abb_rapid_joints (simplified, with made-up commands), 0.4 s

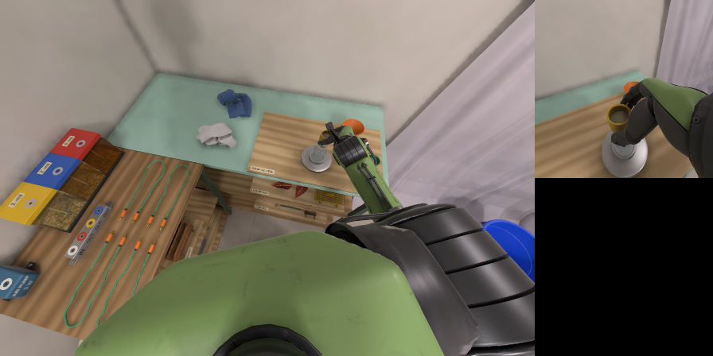R joints -8 35 125 -76 98, 482 -333 178, 55 22 -80, 38 -92 0, 56, tips 15 11 125, 24 82 125, 7 82 126, -10 40 66. Torso joints 805. Base. Camera 111 -14 719, 43 -10 -90, -22 -98 0
MoveAbsJ [-7.9,34.7,124.9,-76.3,98.1], v10, fine, tool0;
g_MoveTo 56.0;
Set_thumb [15.0,11.0,124.5];
Set_index [23.8,82.0,125.5];
Set_middle [6.6,82.0,125.5];
Set_ring [-10.2,40.4,65.6];
Set_torso [805.2];
Set_base [0.0,0.0,0.0];

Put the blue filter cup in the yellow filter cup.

MoveAbsJ [-17.4,42.3,124.4,-62.1,109.0], v150, fine, tool0;
g_MoveTo 63.8;
Set_thumb [15.0,7.0,124.5];
Set_index [23.8,86.0,125.5];
Set_middle [6.6,86.0,125.5];
Set_ring [-10.1,40.4,65.8];
Set_base [-0.1,0.0,0.0];
